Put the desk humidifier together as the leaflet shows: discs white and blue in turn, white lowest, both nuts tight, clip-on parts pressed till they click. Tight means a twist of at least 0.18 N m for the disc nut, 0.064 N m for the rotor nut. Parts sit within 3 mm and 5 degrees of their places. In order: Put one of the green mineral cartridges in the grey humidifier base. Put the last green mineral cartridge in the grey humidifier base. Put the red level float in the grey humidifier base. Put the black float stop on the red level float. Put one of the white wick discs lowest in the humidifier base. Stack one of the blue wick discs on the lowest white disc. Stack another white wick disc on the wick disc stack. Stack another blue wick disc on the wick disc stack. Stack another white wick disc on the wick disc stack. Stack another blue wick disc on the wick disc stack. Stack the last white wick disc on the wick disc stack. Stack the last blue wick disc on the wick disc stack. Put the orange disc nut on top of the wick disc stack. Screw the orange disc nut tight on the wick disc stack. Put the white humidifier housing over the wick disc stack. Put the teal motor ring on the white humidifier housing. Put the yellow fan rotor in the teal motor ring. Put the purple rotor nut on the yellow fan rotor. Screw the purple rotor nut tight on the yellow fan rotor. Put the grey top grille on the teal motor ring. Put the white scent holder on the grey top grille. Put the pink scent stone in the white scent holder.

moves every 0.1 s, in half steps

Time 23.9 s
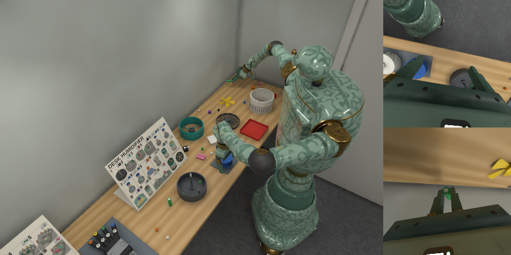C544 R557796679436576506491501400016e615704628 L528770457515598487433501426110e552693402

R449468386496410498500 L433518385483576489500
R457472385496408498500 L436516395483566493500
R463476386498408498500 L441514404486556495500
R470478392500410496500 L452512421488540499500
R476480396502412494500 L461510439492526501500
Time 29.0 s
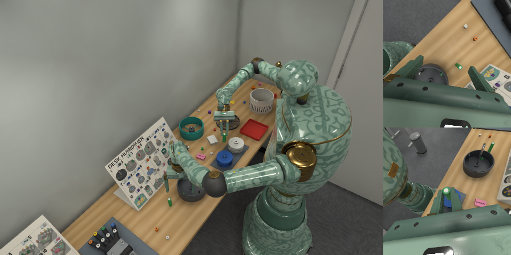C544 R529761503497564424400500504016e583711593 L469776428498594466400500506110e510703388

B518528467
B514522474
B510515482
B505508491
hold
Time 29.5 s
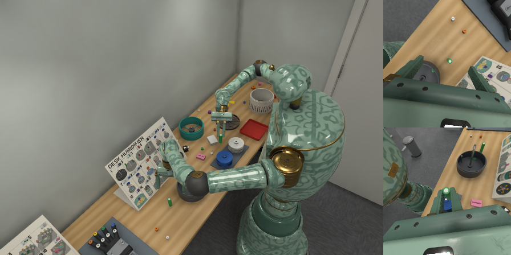C544 R524761502492564424401500511016e585711587 L459776432495594466401500513110e495703389

hold
hold
hold
hold
hold
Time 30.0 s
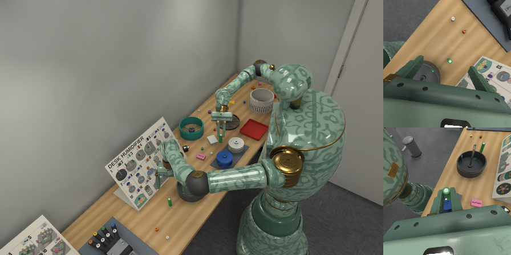C544 R525761502492564424401500511016e585711587 L460776432495594466401500513110e495703389

R500500498
R491500489
R480502475
R463506459
R450512446
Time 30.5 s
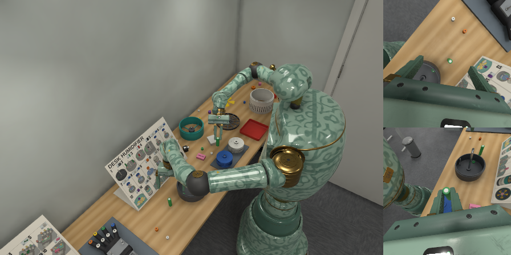C544 R519762495492564424401500510016e579713584 L460775432495594466401500513110e495703389

R437518433
R430522423
R428530419500500502500
R430538423
R441544434
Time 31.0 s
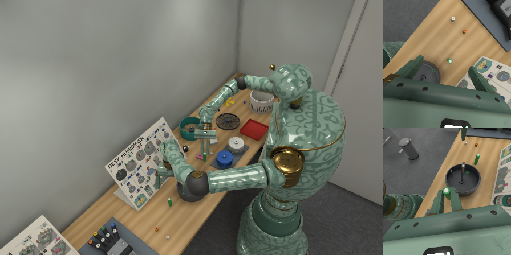C544 R500770476493564423400501509016e557720568 L460776432495594466401500513110e495703389

R454548449
R472546470
R489536489
R498524498
R500514500
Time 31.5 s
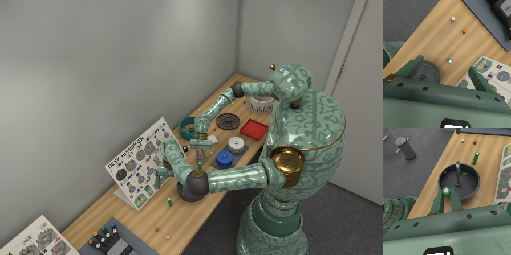C544 R495780470492564424401500510016e552727559 L460775432495594466401500513110e495703389

R500506500
hold
hold
R502500500
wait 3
R499506482
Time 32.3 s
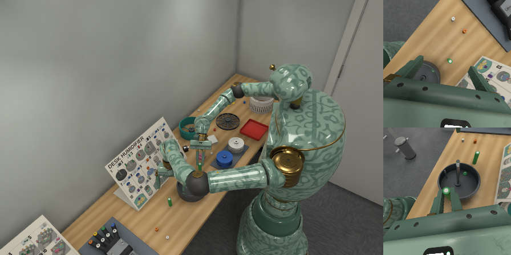C544 R495781470492564424401500510016e552727558 L460776432495594466401500513110e495703389

R499514466498500498500
R499528464
R500538474
R501546486
R502548496
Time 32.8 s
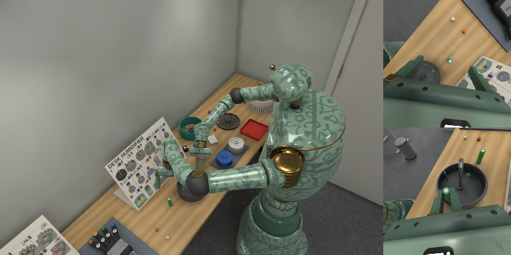C544 R494789463493563423401501510016e550733551 L460776432495594466401500513110e495703389

R502530500
R502512500
R502504500
hold
hold
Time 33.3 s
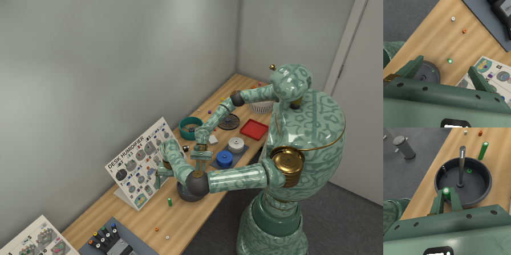C544 R494794463492563423401501511016e550735550 L460776432495594466401500513110e495703389

R500498500
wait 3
R500504500
R500508500
R500508500
R502510500
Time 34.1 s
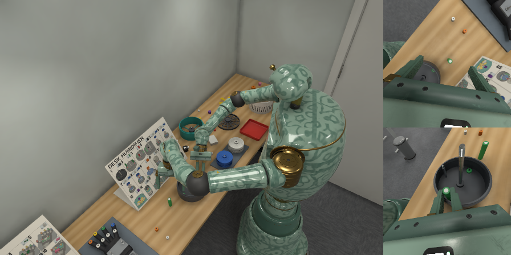C544 R494794463492563423401501510016e551736549 L460775432495594466401500513110e495703389

R502512500
R502514500
R502516500
R502518500
R502516500
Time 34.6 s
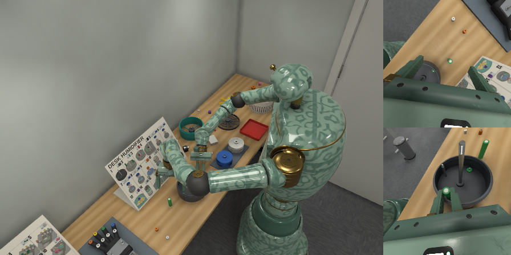C544 R494796463492563422401501511016e551737549 L460775432495594466401500513110e495703389

R500500500500500500500
hold
hold
hold
hold
hold
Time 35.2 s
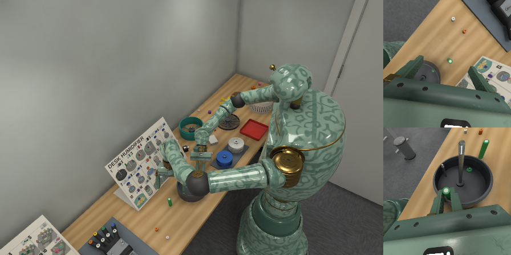C544 R494796463492563422401501511016e551737549 L460775432495594466401500513110e495703389

R502500500502500500515
R502500498502500500512
hold
hold
R500498500 L500502500500500500460
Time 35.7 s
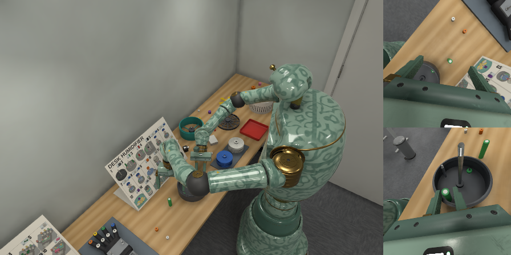C544 R494795463493563423401501511028e550737549 L460776432495594466401500513110e495703389

R500486502 L494512498500500500460
R500468502 L488526497500500500460
R504450506 L482542495500500500460
R515438515 L481554493500500500468
R533438540 L486548495
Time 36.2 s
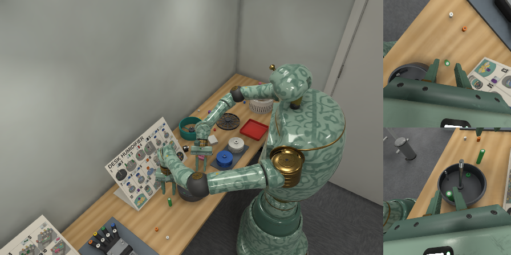C544 R496784465492564423401501511028e551731554 L456786430496594466401501513038e495709392

R553446562498500502500 L492536497
R568456579 L496522500
R575464587 L500512500
R577474590
R577480590 L500502498
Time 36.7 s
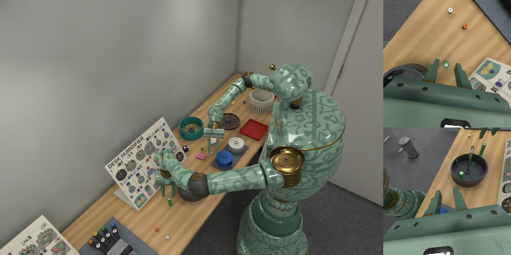C544 R515774488491563423401499511028e569723576 L455790430496594466401500513038e496712393

R570486579
R559492568 L502500500
R544496551
R529498532
R515498515500498500500
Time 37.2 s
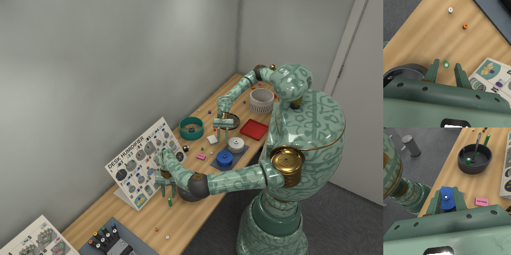C544 R527772502491563423401500511028e586718586 L455790430495594466401500513038e496713393

hold
hold
R500500500
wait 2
L500510502
L498522502
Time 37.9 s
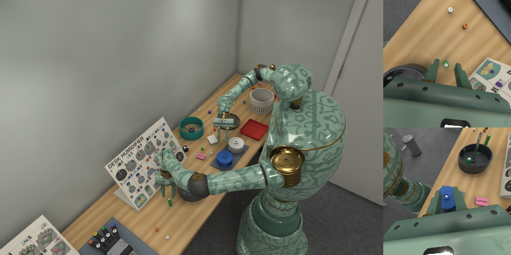C544 R527772502492563423401499510028e587718586 L455791430495594466401500513038e496713393

L498534502
L500542502
L500540500
L500532500
L502520500
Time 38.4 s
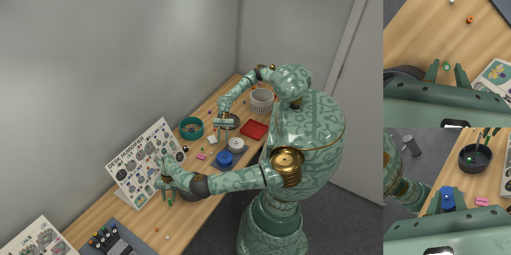C544 R527772502492563423401499510028e587718586 L454801431496594466401500513038e497719397

L502508500
L500502500
hold
hold
L502498500500500500462
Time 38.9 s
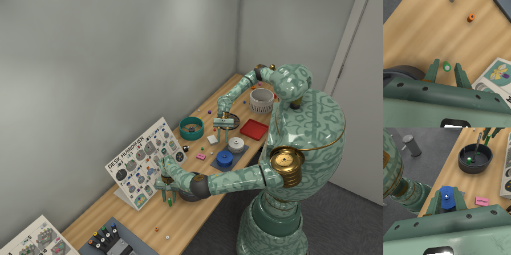C544 R527772502492563423401499510028e587718586 L454802431495594466401500513035e497720397

hold
hold
hold
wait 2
L500482500500498500500
L502460500500494500500
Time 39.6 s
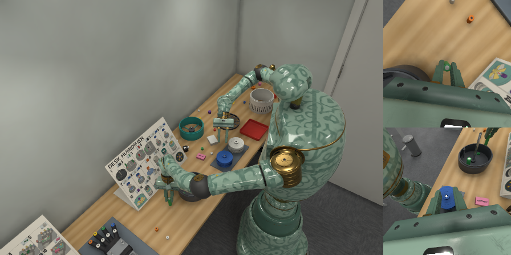C544 R527772502492563423401500510028e587718586 L455800431496594466401500512016e497719397

L511430507500480500500
L521410516500462500500
L537404533500448498500e489434513
L552414548500442498500
L559440558500448498500
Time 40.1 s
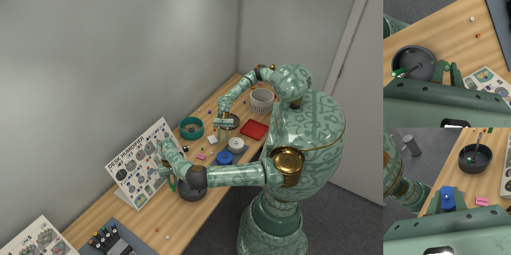C544 R527772502492563423401499510028e587718586 L463778439508594467404499472016e495705397

L556470556500460498500
L539500539500476498500
L522520522500488498500
L511522509
L504512502
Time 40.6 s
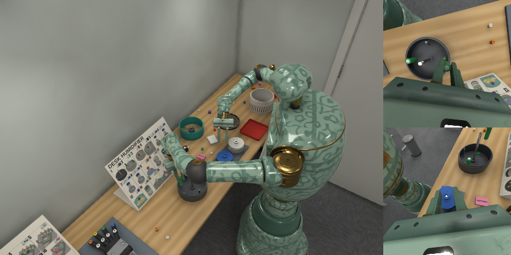C544 R527773502492563423401500510028e587718586 L471780446515594469409500458016e495704403

L500504500
L500502500
hold
hold
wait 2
L507510491
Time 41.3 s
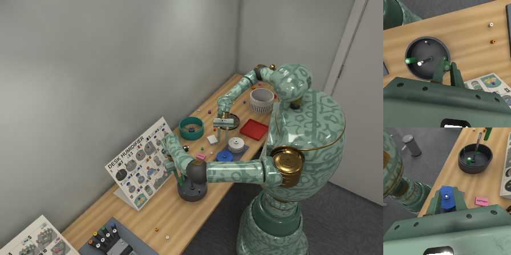C544 R527772502492563423401499510028e587718586 L470780447515594469409500458016e495705403

L513526487
L511546489
L506558496
L502556500
L500544500
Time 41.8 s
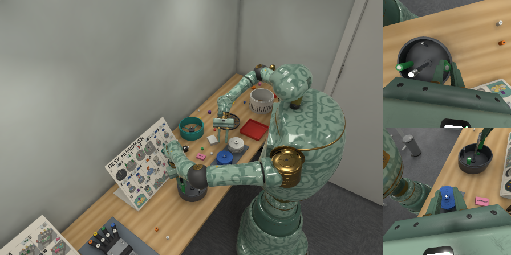C544 R527772502492563423401499510028e587718586 L472791444515594469409501458016e496712403

L500526500
hold
L500502500
hold
L502500500
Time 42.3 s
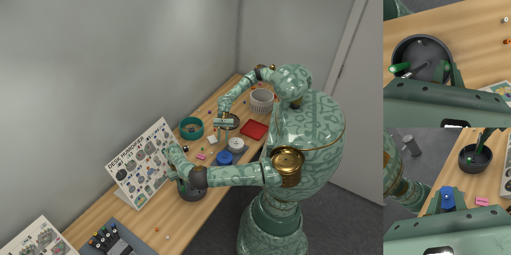C544 R527772502492563423401499510028e587718586 L472796445515594469409500458016e496714403

hold
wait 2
L500500500
L500504500
L502508500
L500510500
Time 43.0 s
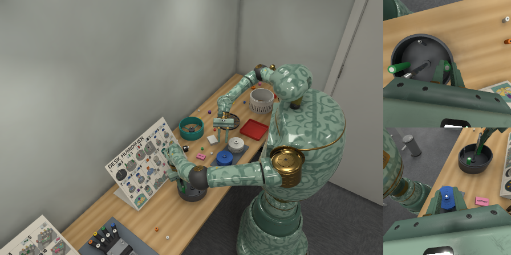C544 R527772502492563423401499510028e587718586 L472797445515594469409500458016e496715404

L500512498
R500500500 L500514498
L500516498
L500516498
L500500500
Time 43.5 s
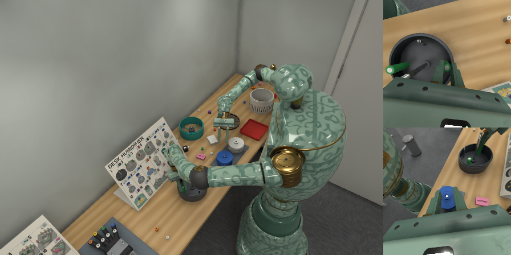C544 R527772502492563423401499510028e587718586 L472798445515594469409500458016e497716405

hold
hold
hold
hold
hold
L500500500500500500515
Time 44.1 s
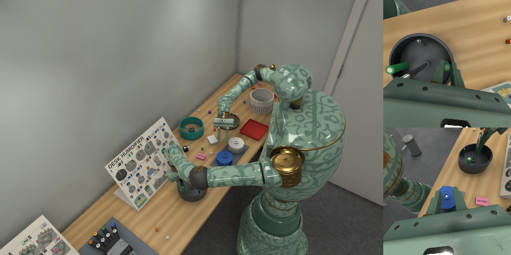C544 R527772502492563423401499510028e587718586 L472798445515594469409500458016e496716404

L500500500500500500512
hold
hold
R502500502500500500513 L502496498
R505502516 L502480498
